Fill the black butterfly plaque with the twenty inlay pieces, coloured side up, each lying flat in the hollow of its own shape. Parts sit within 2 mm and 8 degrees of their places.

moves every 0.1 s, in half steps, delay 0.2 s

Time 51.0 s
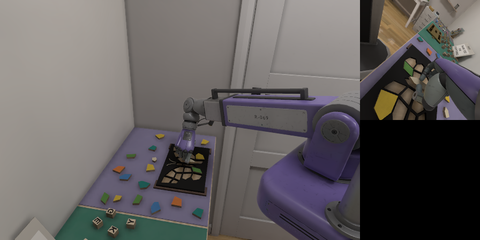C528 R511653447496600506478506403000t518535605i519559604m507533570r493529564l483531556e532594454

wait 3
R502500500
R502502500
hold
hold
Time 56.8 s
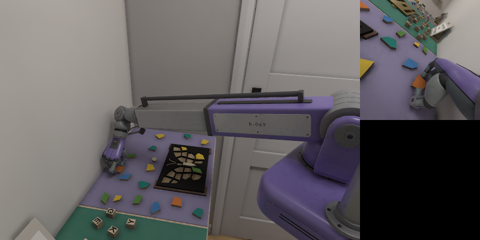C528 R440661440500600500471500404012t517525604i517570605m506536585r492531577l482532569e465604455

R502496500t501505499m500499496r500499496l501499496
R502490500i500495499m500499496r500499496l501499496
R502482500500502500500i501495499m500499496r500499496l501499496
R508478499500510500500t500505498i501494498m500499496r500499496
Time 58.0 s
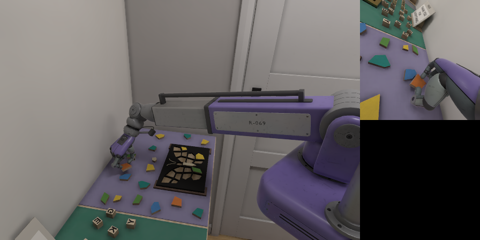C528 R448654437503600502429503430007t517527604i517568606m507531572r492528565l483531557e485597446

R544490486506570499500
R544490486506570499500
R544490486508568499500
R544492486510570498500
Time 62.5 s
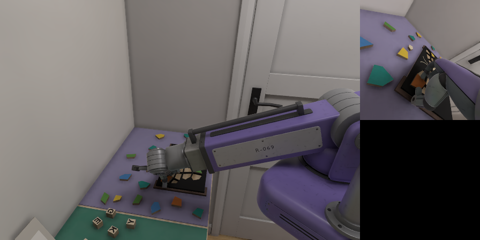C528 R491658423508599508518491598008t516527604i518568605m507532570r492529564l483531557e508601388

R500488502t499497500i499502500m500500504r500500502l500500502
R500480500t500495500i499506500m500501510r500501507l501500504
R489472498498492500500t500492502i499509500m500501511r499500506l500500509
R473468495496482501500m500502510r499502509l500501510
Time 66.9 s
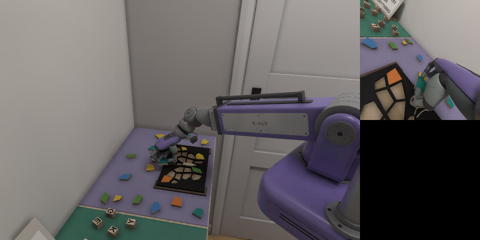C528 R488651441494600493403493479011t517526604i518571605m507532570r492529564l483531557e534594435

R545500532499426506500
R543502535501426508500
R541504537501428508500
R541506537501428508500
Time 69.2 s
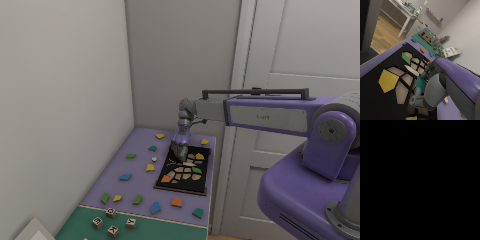C528 R507656457497599486477485404011t517526604i518571605m507532570r492529564l483531557e526603473

R504498501499500494500
R503500504500500488500
R500502502505500485500
R500504500509500484500
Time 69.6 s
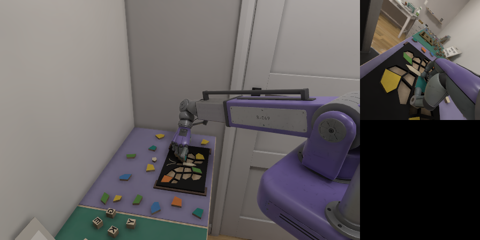C528 R508657457498599485477485404011t517526604i518571605m507532570r492529564l483531557e526604473

hold
R500500500
hold
hold
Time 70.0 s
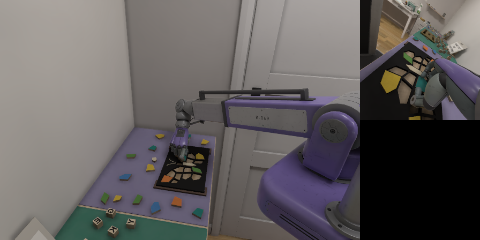C528 R508658457508599489476492403010t517526604i518571605m507532570r492529564l483531557e522603471

R502500500502500498500t500502500i500497499
R502500500503500495500t499500500i500501500r500501500
R500498500t500499500r500501500
R500494500r500499500
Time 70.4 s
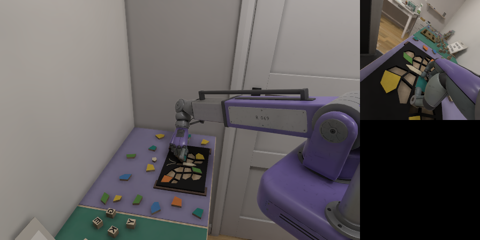C528 R508658457508599490475492403010t517526604i518571605m507532570r492529564l483531557e522603471

R502488500t500497500i500502500m500500501r500499500
R500482498t499495501i499504500m500501508r499499505l499501504
R488474492500498502500m500501511r499500506l500500508
R471472485500496502500t500497501m500502511r499502509l500499508
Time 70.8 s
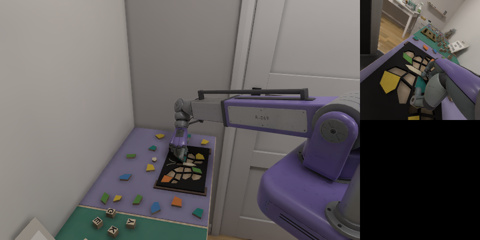C528 R508657457510599491475494403012t517525604i518572605m507532570r493529565l483531557e521602471

R440474470503494504500m499503508l500500508
R411480457503490506500m499503506r500502505l500502504
R395486448503488506500t500499500r500501503l500502504
R391492447503488508500r500501502
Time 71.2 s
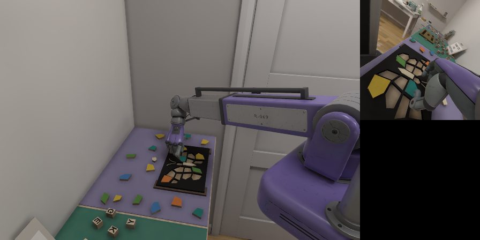C528 R501652454509599492478494403019t517521605i517576605m507534582r492530574l482531565e516598468

R390500445503488508500
R390504445503488508500m500500501l500500502
R391508447505488507500
R393512447505488507500
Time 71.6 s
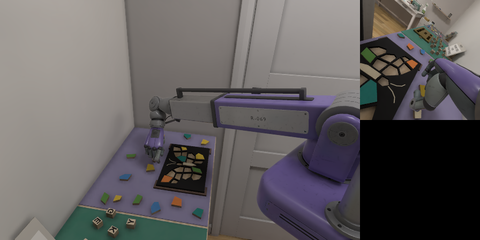C528 R479651443506600495487496401021t517520605i517576605m506536586r492531578l482532569e496596458

R400520451503490508500
R415524459503492508500
R442524472501494506500
R468522483501496504500
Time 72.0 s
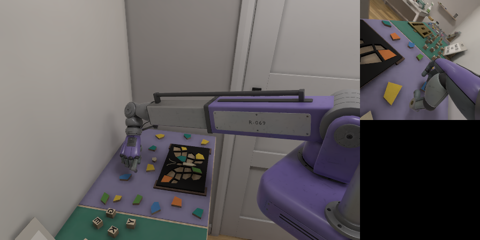C528 R458654433502600499495499400021t517520605i517576605m506536587r492531578l482532570e475598449

R489518494
R500512498
R502506500
R502502500
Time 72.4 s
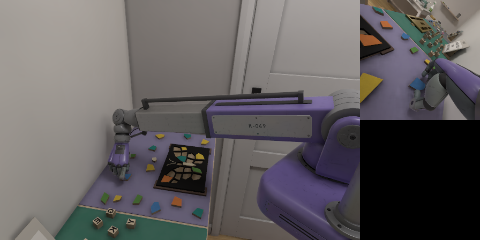C528 R449659428500600500498500400021t517520605i517576605m506536587r492531578l482532570e467602445

R502500500
hold
hold
R502502500500502500500t500502499i500498500
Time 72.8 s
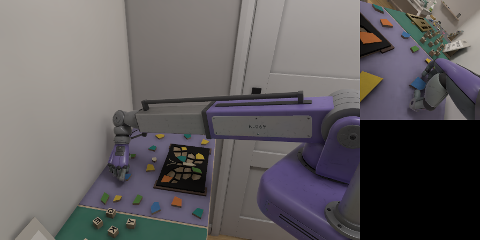C528 R449660428500600500498500400021t517520605i517576605m506536587r492531578l482532570e467603445

R502504500500504500500t500505499i500495500
Rt501508499i501492500
Rt501510500i501490500
Rt500500499i500499499
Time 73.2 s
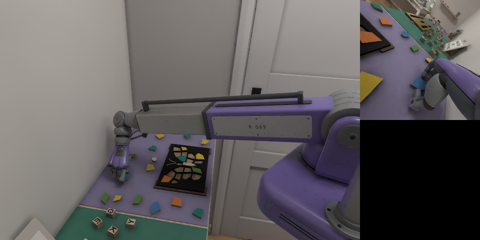C528 R449661428500600500496500400016t517523604i517573605m506536587r492531578l482532570e468604445

Rt500501498i500498498m500499497r500499496l501500498
R502500500t500501498m501498496l501499496
Rt500503499i500496499m501498496r500499496
Rt500503500i500497500m500498496r500499496l501499496
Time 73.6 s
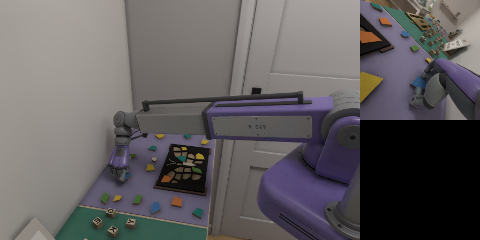C528 R449661428500600500496500400009t517527603i518568604m506536585r492531577l482532569e468604445

Ri500497500m500498496r500499496l501499496
R502498502t501505499i501496500m500499496r500499496
R502496502t501506498i501495499m500499496r500499496l501500497
R502490500m500499496r500499496l501500497
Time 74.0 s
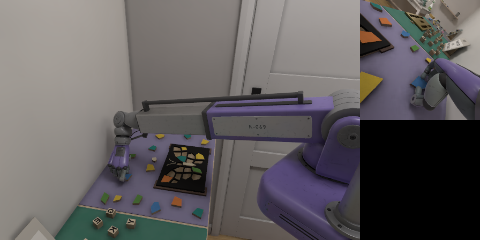C528 R449661428500600500496500400007t517528604i518566604m507533580r492530572l483531563e468604445

R502480500t500506498i500495498m500499496r500499496l501500497
R502460500i501494497m500499496r500499496l501500497
R502448500m500500496r500500496
R502460500l500501498
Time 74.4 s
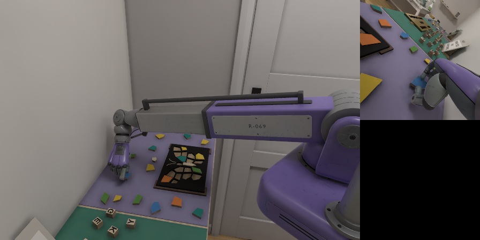C528 R449658428500600500496500400005t518529604i518567605m507532575r492529568l483530559e468602445

hold
Rm500501497r500500497
hold
hold
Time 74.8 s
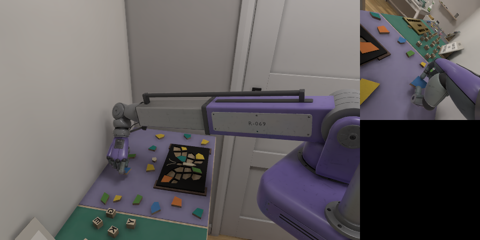C528 R449652428500600500496500400005t518529604i518566605m507532572r492529565l483531557e468596445

B496501500
B485504500
B470507500
B457510500
B449512500
